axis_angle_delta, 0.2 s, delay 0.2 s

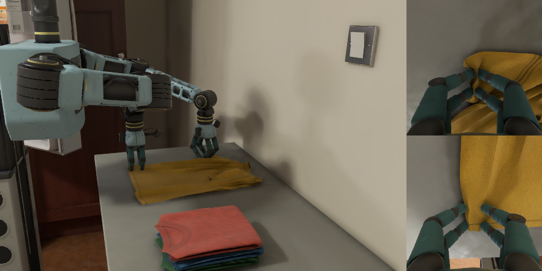R 274 169 795, 0 -1 -100, 7 -100 1, 23, tips 19 -20 130, 19 19 130, -19 19 130, -19 -19 130. L 533 217 793, 0 0 -100, 63 -78 0, 1, tips 19 11 127, 19 -6 125, -19 -8 126, -19 8 126. Base. Camera 233 -1050 1292, 22 93 -30, 98 -22 2

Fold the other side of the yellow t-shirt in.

right position: 0.0 -0.3 -0.1; rotation: 0.94 0.31 -0.10 0.2; gripper: 0.0; thumb: 0.0 1.9 -0.6; index: 0.0 -2.6 -1.0; middle: 0.0 -2.6 -1.0; ring: 0.0 2.6 -1.0
left position: 0.2 -0.2 0.0; rotation: 0.95 -0.31 -0.09 0.2; gripper: 2.5; thumb: 0.0 0.9 0.6; index: 0.0 -1.5 0.7; middle: 0.0 -1.2 0.6; ring: 0.0 1.2 0.6
base: 0.0 0.0 0.0
